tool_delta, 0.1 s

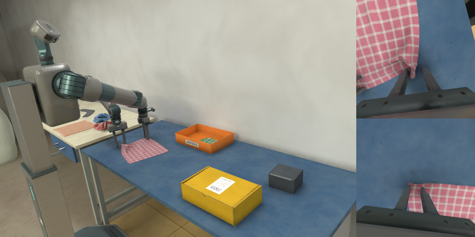R -315 738 1895, 0 100 0, 44 0 -90, 33. L -490 738 1792, 1 100 0, -90 0 -44, 47. Base. Camera 751, -3 31 95, 99 11 0

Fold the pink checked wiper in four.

R500499501500500500501 L500501500499500500499 B500500500
